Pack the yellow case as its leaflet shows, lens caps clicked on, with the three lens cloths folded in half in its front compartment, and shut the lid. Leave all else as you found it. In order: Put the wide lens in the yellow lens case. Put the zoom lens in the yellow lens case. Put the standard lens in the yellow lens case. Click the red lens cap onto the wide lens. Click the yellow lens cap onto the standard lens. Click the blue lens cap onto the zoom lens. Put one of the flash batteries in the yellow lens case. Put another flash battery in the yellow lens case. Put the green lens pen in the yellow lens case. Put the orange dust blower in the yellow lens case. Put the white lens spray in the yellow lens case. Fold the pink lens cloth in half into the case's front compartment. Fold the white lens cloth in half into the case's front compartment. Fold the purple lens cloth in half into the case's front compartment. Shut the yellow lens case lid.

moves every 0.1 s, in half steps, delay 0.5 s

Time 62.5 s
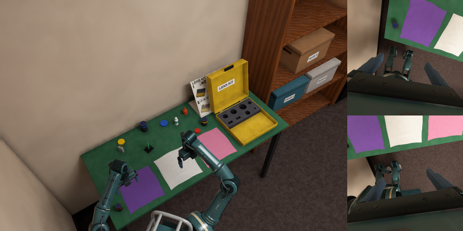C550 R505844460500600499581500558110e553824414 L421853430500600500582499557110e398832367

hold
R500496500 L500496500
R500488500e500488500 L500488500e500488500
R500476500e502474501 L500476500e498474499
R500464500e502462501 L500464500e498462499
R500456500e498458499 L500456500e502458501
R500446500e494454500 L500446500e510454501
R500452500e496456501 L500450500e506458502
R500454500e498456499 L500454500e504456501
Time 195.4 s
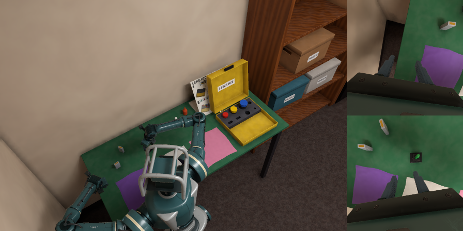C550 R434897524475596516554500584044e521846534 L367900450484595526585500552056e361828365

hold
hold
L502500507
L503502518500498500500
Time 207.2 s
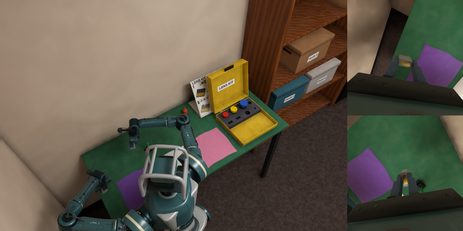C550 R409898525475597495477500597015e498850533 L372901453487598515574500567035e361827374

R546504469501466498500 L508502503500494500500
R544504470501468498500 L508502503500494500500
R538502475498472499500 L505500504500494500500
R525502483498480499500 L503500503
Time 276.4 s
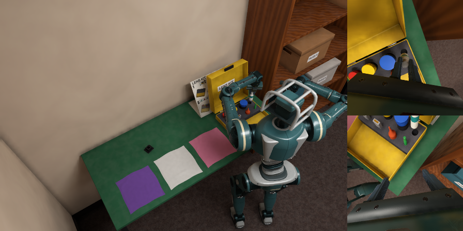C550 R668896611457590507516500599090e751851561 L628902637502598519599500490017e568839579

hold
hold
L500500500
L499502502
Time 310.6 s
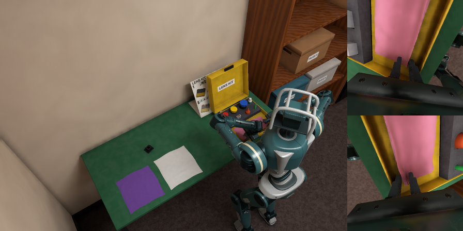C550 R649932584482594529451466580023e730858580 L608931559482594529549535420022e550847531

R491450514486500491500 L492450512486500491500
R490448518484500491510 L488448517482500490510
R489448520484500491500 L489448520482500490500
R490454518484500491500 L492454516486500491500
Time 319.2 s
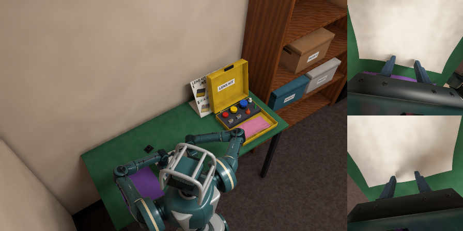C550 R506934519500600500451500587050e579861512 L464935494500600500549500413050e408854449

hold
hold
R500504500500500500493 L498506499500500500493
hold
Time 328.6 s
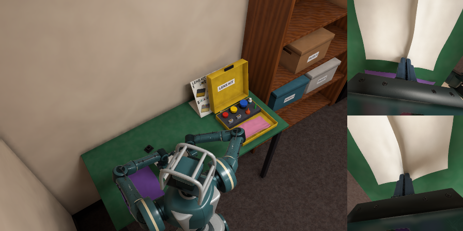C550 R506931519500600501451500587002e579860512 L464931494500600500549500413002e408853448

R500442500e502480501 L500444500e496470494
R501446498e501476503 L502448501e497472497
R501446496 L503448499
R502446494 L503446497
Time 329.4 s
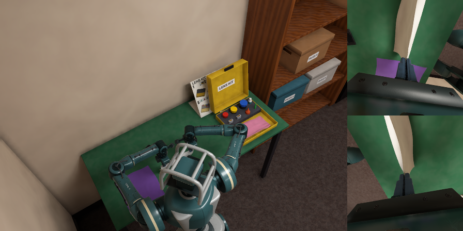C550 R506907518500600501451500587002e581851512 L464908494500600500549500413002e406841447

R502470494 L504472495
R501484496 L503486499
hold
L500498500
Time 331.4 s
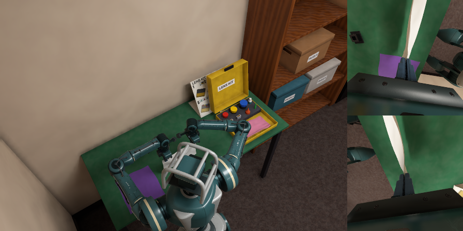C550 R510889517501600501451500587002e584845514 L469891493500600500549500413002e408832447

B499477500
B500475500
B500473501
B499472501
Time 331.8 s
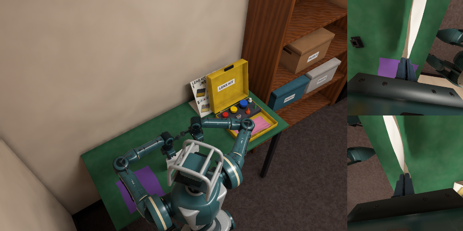C550 R517889520500600501451500587002e590845517 L475891496500600500549500413002e414832450

B499470500
B499469500
B499467501
B499466501
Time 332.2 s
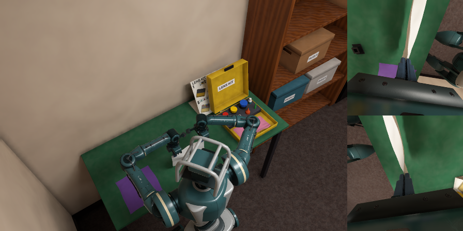C550 R526889525500600501451500587002e598845522 L484891501500600500549500413002e422832455

B499464500
B499464500
B499463501
B499462501
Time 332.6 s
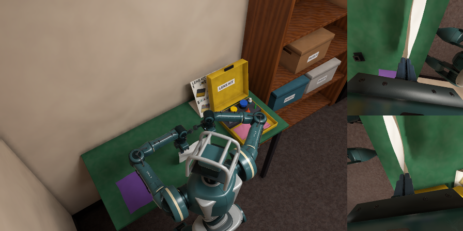C550 R537889532500600501451500587002e610845528 L495891507500600500549500413002e433832461

B499461500
B499461500
B499461501
B499460501
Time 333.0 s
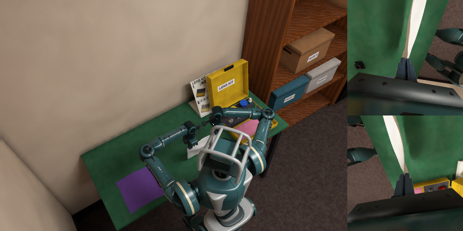C550 R551889539500600501451500587002e623845535 L509891515500600500549500413002e447832468

B499459501
B500459500
B500459500
B499460501
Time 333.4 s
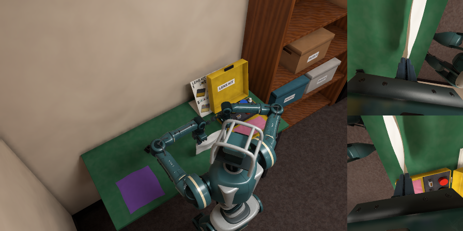C550 R565889547500600501450500587002e638845544 L524891523500600500550500413002e462832476

B499461501
B499461501
B499461500
B499462500
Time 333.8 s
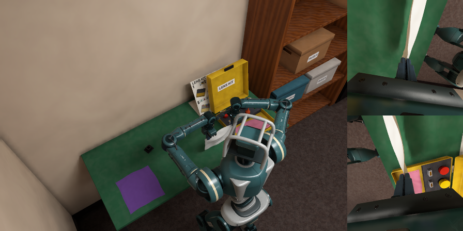C550 R581889556500600501450500587002e653845553 L539891532500600500550500413002e477832485

B499463501
B499463501
B499464501
B499466500
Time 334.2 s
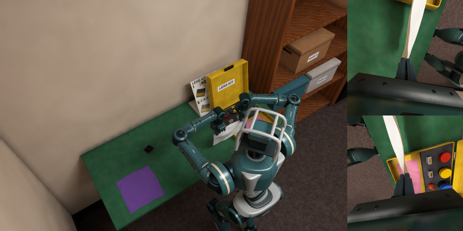C550 R595889565500600501450500587002e668845561 L554891540500600500550500413002e492832493

B499467500
B499469500
B499470501
B500471501
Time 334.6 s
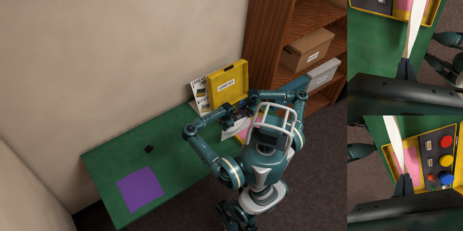C550 R609889573500600501450500587002e682845569 L568891548500600500550500413002e506832501

B500473500
B499475500
B499476500
B499478501
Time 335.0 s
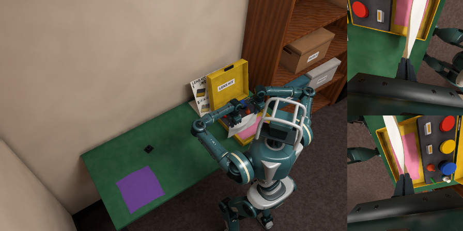C550 R622889579500600501450500586002e695845576 L580891555500600500550500413002e519832508

B500481501
B500483500
B500484500
B499486500
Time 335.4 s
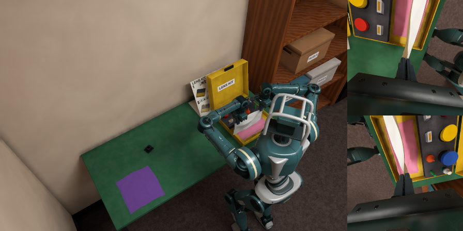C550 R632889585500600500450500586002e705845582 L590891560500600500550500414002e529832514

B499489500
B500491500
B500493500
B500495500
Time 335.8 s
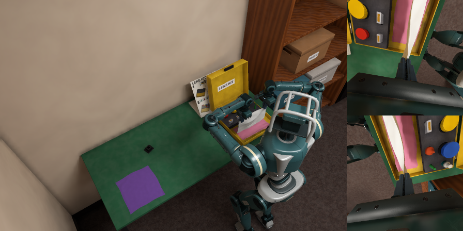C550 R638889589500600501450500586002e712845587 L596891564500600500550500414002e537832518

hold
hold
hold
hold
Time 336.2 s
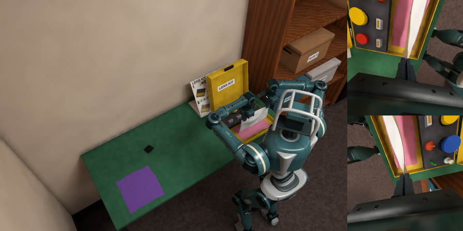C550 R643889592500600501450500586002e717845589 L601891567500600500550500414002e541832520

hold
hold
hold
hold
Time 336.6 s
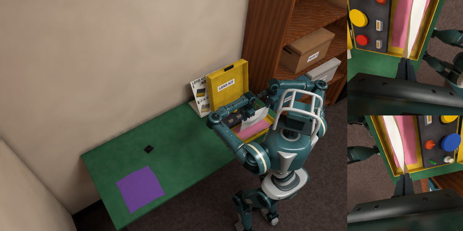C550 R644889592500600501450500586002e718845590 L602891567500600500550500414002e543832521

hold
hold
hold
hold
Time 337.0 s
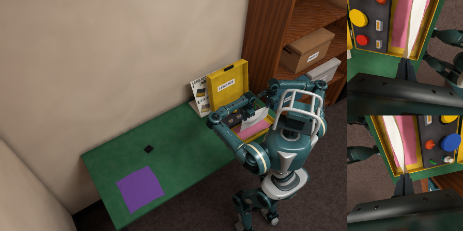C550 R644889592500600501450500586002e718845590 L602891567500600500550500414002e542832521

R501502498 L501502498
R504502495 L504502495
R508506488 L508506488
R513510481500498500500 L513510481
R518512477 L516514476500498500500
R520514473 L518514472
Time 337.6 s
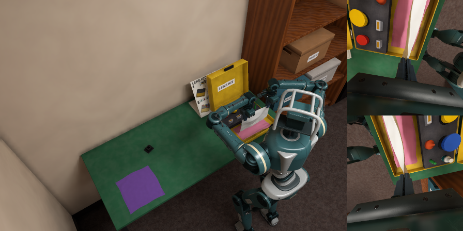C550 R644889592500600501450500586002e718845590 L602891567500600500550500414002e542832521

R520518473497498501500 L518516470500498500500
R517520474 L518520472
R515522480 L514522477
R509526484 L510524482
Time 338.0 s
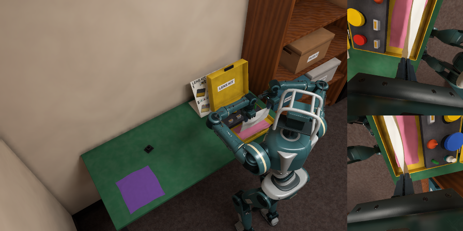C550 R645890589500600501449500586002e720845589 L604892565500600500550500414002e542832521

R508528490 L508526490
R505526491 L507528492
R504524495 L504526493
R503522497 L501522496
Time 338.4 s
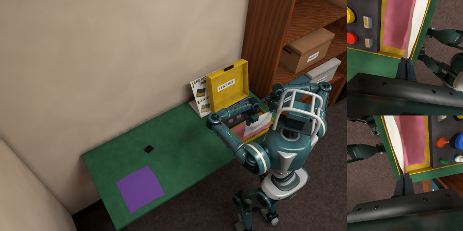C550 R649894584500600500448500585002e724847587 L608896559500600500552500414002e542834521

R501520498 L501520498
R499518502 L500518500e505504504
R496516505 L499516504e500502500
R496514507e494502504 L496514507e499504502
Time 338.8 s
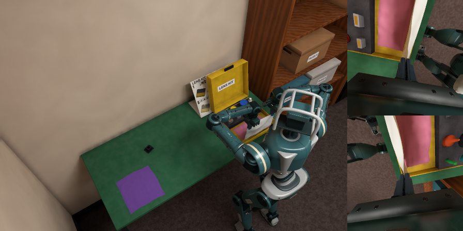C550 R651900581500600500448500585002e726849586 L610902556500600500552500414002e543837522

R492514512 L492514510
R491512516 L489512513
R491516516 L489514515
R490518518 L489516520
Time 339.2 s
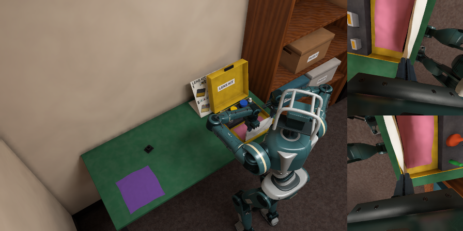C550 R651904581500600500448500585002e727850585 L610906555500600500552500414002e543839522

R487520519501500498500 L489518522498500499500
R487522521 L487520521
R487524521498500499500 L487520521
R487524519 L487520521498500499500
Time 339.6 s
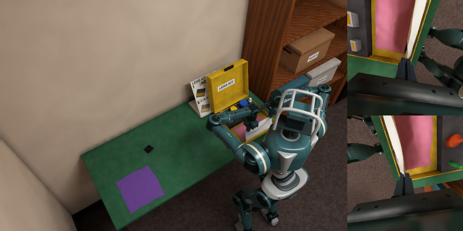C550 R650907583500600500448500585002e725851586 L608909557500600500552500414002e543840522

R489524520498500499500 L487522521
R489524520 L487522521499500497500
R487524519498500499500 L487522521
R487524519 L487524519498498499500
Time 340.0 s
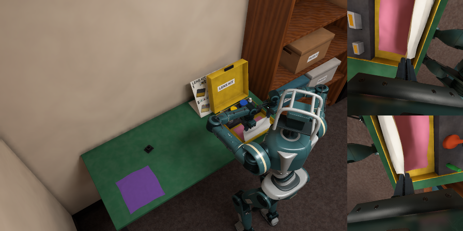C550 R647912587501600500448501585002e722853588 L606913562501600499552499414002e543843522

R490526518499500497500 L487524519
R490526518 L487522519498500499500
R490524518498500499500 L489522520
R490522518 L489522520499500497500
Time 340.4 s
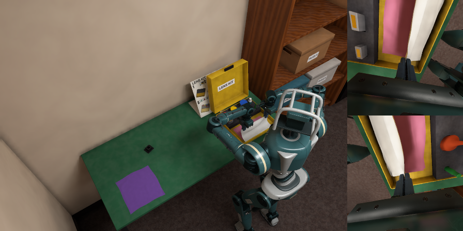C550 R645917591501600498448503585002e719855589 L603918566501600498552497414002e543846523

R491522516 L490522518
R491522514 L489520515
R491522514 L489518515
R491520514498500499500 L491518514
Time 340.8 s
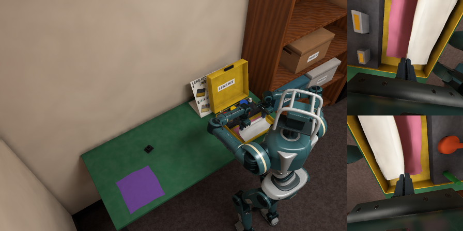C550 R642923596503600497448504585002e715857590 L600923571502600496552496415002e545850524

R492516512 L494518513e509506505
R494514511 L494514511498500499500e509502505
R496510507 L496508507
L497504503500500500500
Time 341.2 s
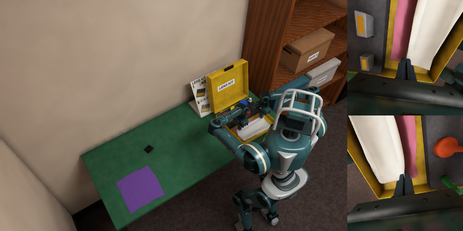C550 R640928599503600496448505585002e712860591 L598928575503600496552495415002e546853524

hold
R500500500
hold
hold
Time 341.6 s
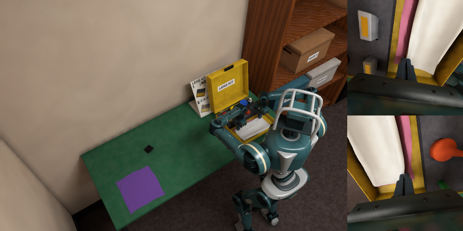C550 R638931602503600495448506585002e709861591 L596931577503600495552494415002e548855525

R500500500500500500513 L499500502500500500513
hold
hold
hold
hold
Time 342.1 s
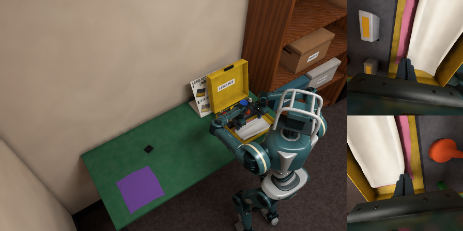C550 R638932602503600495448506585002e709862591 L596932578503600495552494415002e548855525

hold
R499500502
hold
R499498504500498500500 L499498504
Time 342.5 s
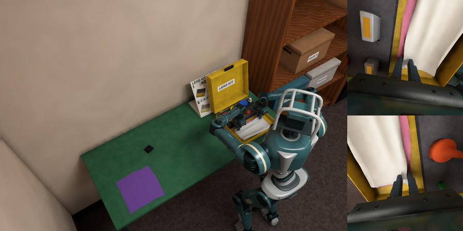C550 R638932602503600495448506585015e709862591 L596932578503600495552494415015e548855525

R497496508 L498496506
R497494508 L497494508
R496492507500500500503 L497492508500500500503
R496490505 L498488506
R496488505502500501500 L497486503
R499484504 L497484501501500503500
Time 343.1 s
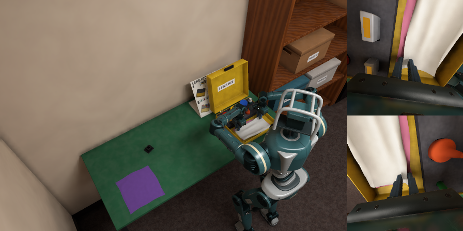C550 R638932603503600495448506585015e709862591 L596932578503600495552494415015e548855525

R499480502502500501505 L500480500503500503505
R500474500504500501500 L503474499504500501500
R503468497506500502506 L502468494504500501506
R505462491505500504500 L506462489505500504500
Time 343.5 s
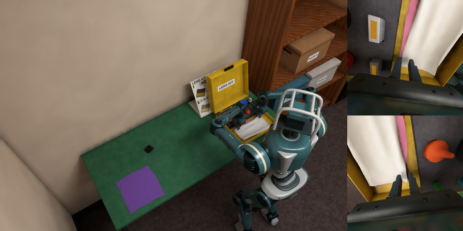C550 R637930604503600495447506585018e708861592 L595930580503600495552494415018e548854526

R506458487503500503510e520476498 L509456484503500503511
R512452483 L513452479502500501500
R514448477500500500512e511486497 L515450475500500500512e491464495
R515448475e518480496 L516450476
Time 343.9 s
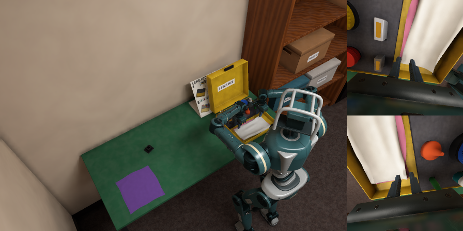C550 R637926605502600497447504585023e709859592 L595926580502600497552496415023e547852525

R513456479 L515456480
R509468486 L509470486
R505484491 L505484491
hold
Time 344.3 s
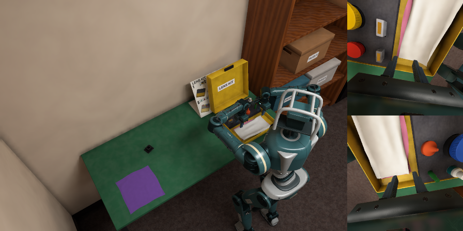C550 R639917602500600500447500585039e713855591 L597916576500600500552500415040e545846524

hold
hold
hold
R500500500 B500501500
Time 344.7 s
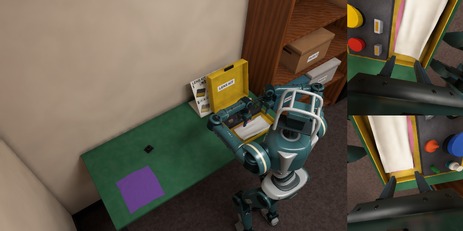C550 R641907598500600500447500585050e716851590 L600907572500600500552500415050e544840523

B500504500
B500506500
B500508500
B500510500
B500512500
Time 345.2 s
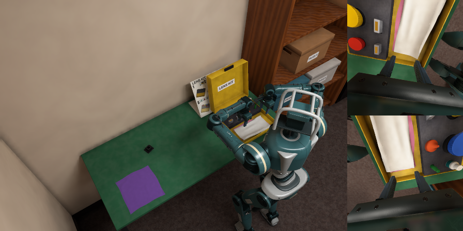C550 R642906597500600500447500585050e716851590 L600906572500600499552499415050e544839523

B500513500
B500515500
B500517499
B500519499
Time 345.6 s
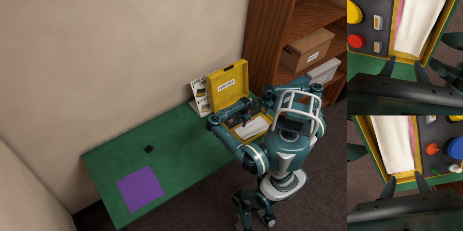C550 R639906596500600500447500585050e714851589 L598906570500600499552499415050e542839522

B501521500
B501522500
B500524500
B500525500
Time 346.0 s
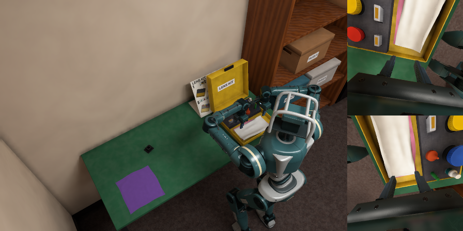C550 R634906593500600500447500585050e709851586 L593906567500600499552499415050e537839519

B500527499
B500529499
B500530500
B500531500
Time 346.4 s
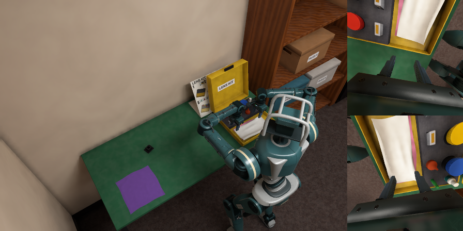C550 R626906588500600500447500585050e702851582 L585906563500600499552499414050e529839515

B501532499
B501533499
B500535500
B500536500
